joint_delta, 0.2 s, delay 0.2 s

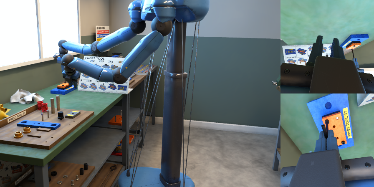R joints 42 57 42 0 -99 86, 557 -645 995, 0 1 -100, -78 62 1, 6. L joints -27 33 77 37 -99 92, 526 -163 991, -15 -59 -79, 84 -50 21, 22. Torso joints 712. Base. Camera 655 1598 1376, -31 -92 -24, -95 31 2

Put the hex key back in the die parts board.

R501494514502499557494 L500500501500500500500 B500500500
